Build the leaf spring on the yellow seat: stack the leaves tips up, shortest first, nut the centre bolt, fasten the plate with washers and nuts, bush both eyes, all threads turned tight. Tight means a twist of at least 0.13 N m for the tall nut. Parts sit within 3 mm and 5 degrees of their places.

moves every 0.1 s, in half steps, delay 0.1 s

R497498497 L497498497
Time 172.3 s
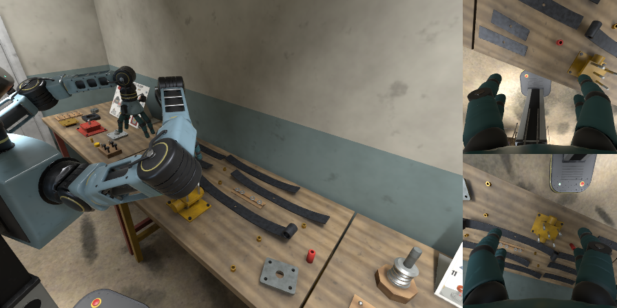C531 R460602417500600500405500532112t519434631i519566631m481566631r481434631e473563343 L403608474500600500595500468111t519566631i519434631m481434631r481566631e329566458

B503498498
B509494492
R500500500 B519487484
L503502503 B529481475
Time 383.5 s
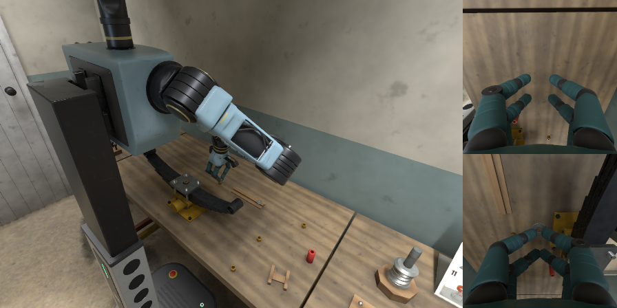C531 R489646450489599510434501425006t518488629i519510630m481506628r481494628e532583379 L404643540501600500567500575027t518522631i519478631m481478631r481522631e350543508

R419474478
R432484483
R446494485
R458498487
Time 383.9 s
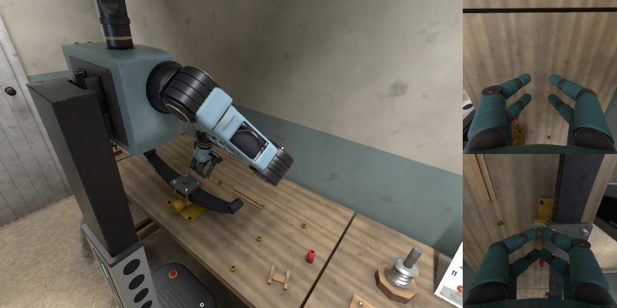C531 R473640447489599510434500425006t518488629i519510630m481506628r481494628e529586383 L404643540501600500567500575027t518522631i519478631m481478631r481522631e350543508

R470500490
R480500491
R487500494
hold
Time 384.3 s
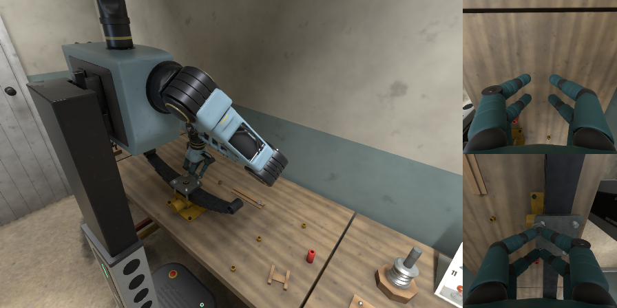C531 R467640445489599510434500425006t518488629i519510630m481506628r481494628e526588384 L404643540501600500567500575027t518522631i519478631m481478631r481522631e350543508

hold
hold
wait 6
R498510495
R496520494
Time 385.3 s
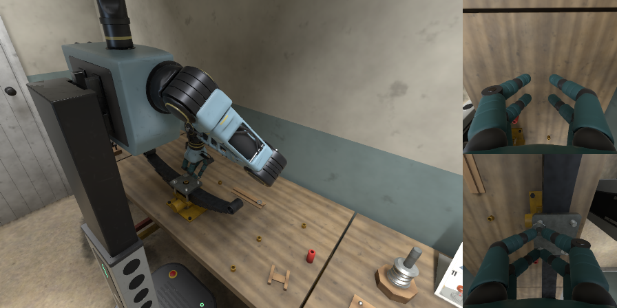C531 R466640445489599510434500425006t518488629i519510630m481506628r481494628e526589385 L404643540501600500567500575027t518522631i519478631m481478631r481522631e350543508

R496524494
R497520497
R499514497
R499512497
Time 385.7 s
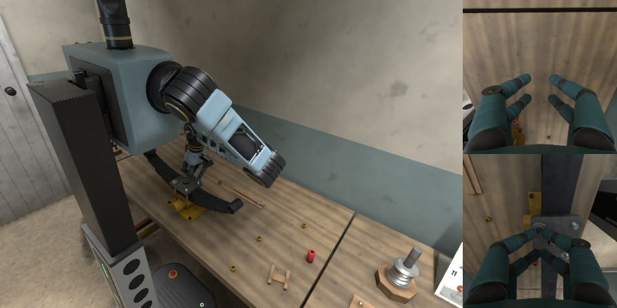C531 R466643445489599510434500425006t518488629i519510630m481506628r481494628e525590384 L404643540501600500567500575027t518522631i519478631m481478631r481522631e350543508

R501512496
R499512496
hold
hold
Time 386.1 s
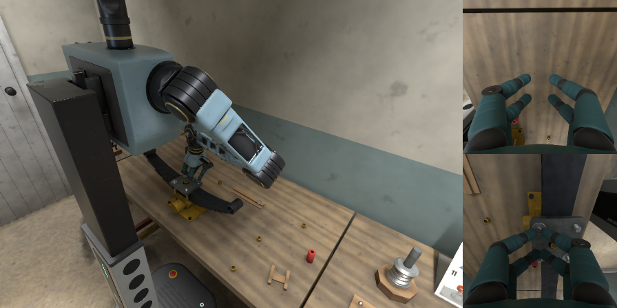C531 R466645445489599510434500425006t518488629i519510629m481506628r481494628e525590384 L404643540501600500567500575027t518522631i519478631m481478631r481522631e350543508

hold
hold
Rt500506498i500491496m500495498r500505498
R501498498t500501499i500498498m500502500r500499500
Rt500496501i500506501m500509503r500491503
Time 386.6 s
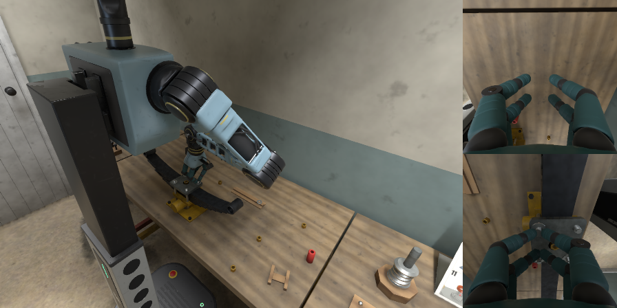C531 R466646445489599510434500425006t518488630i519510629m481506628r481494628e525590384 L404643540501600500567500575027t518522631i519478631m481478631r481522631e350543508

R501494498t500493502i500510502m500513503r500487503
R504480499t500492502
R515468501t500495501r500493501
R547470510t500498500
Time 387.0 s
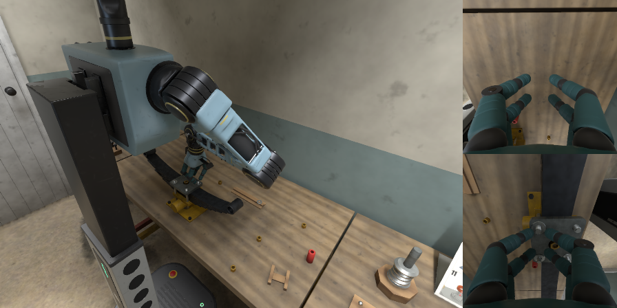C531 R466645445489599510434500425018t518482631i519517631m481516631r481484631e525590384 L404643540501600500567500575027t518522631i519478631m481478631r481522631e350543508

R583482516i500501500
R615504523t500501500
R632520522
R638538518
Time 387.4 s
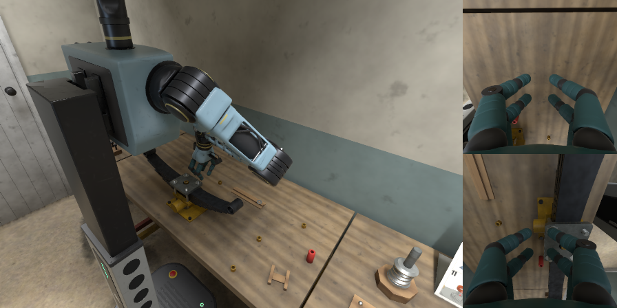C531 R476641447489599510434500425023t518480631i519519631m481519631r481481631e529586381 L404643540501600500567500575027t518522631i519478631m481478631r481522631e350543508

R638548512
R633558506
R630566498
R625572494
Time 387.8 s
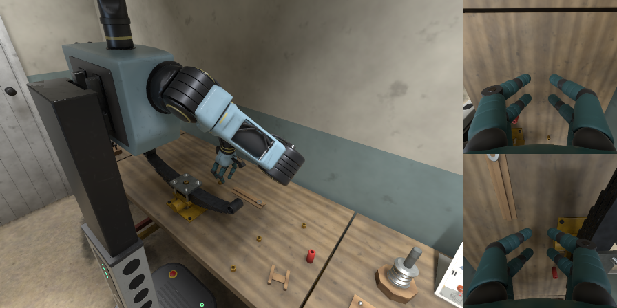C531 R495647450488599509434499425022t518481631i519519631m481519631r481481631e534581376 L404643540501600500567500575027t518522631i519478631m481478631r481522631e350543508

R622578489
R619578486
R613574486
R595560488
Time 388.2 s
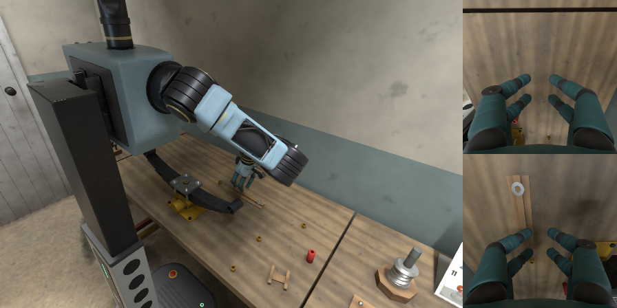C531 R517660450488599509434499425022t518481631i519519631m481519631r481481631e535579374 L404643540501600500567500575027t518522631i519478631m481478631r481522631e350543508

R572544493
R544526496
hold
hold
